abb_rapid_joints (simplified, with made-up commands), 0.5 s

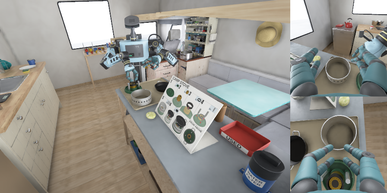R joints 68 16 -55 83 54 -85 122, 602 -5 167, 41 30 -86, 40 -91 -13, 24, tips 19 -20 131, 19 20 131, -19 19 130, -19 -19 130. L joints 39 43 -23 109 73 -48 80, 603 132 281, 68 -68 -26, -71 -71 0, 99, tips 19 57 131, 19 -58 131, -19 -57 131, -19 58 131. Torso joints 664. Base. Camera 1708 84 637, -86 0 -51, 4 100 -6
T_ROB_R: MoveAbsJ [68.2,16.1,-55.0,83.5,54.2,-84.8,121.5], v10, fine, tool0;
T_ROB_R: g_MoveTo 24.2;
T_ROB_R: Set_thumb [18.6,-20.1,131.2];
T_ROB_R: Set_index [18.6,20.3,131.3];
T_ROB_R: Set_middle [-18.6,19.1,130.4];
T_ROB_R: Set_ring [-18.6,-18.9,130.3];
T_ROB_L: MoveAbsJ [38.9,43.3,-22.9,109.3,72.7,-48.0,79.8], v10, fine, tool0;
T_ROB_L: g_MoveTo 98.7;
T_ROB_L: Set_thumb [18.6,57.2,131.0];
T_ROB_L: Set_index [18.6,-57.7,131.3];
T_ROB_L: Set_middle [-18.6,-57.2,131.2];
T_ROB_L: Set_ring [-18.6,57.8,131.3];
Set_torso [664.0];
Set_base [0.0,0.0,0.0];

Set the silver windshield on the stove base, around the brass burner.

T_ROB_R: MoveAbsJ [75.7,4.9,-55.9,60.0,46.9,-88.1,135.2], v200, fine, tool0;
T_ROB_R: g_MoveTo 23.6;
T_ROB_R: Set_thumb [18.6,-20.3,131.4];
T_ROB_R: Set_index [18.6,20.1,131.6];
T_ROB_R: Set_middle [-18.6,19.6,131.5];
T_ROB_R: Set_ring [-18.6,-20.1,130.5];
T_ROB_L: MoveAbsJ [38.9,43.4,-22.8,109.3,72.8,-48.0,79.7], v10, fine, tool0;
T_ROB_L: g_MoveTo 98.2;
T_ROB_L: Set_index [18.6,-57.6,131.3];
T_ROB_L: Set_middle [-18.6,-57.1,131.2];
T_ROB_L: Set_ring [-18.6,57.6,131.3];
Set_base [-0.1,0.0,0.0];
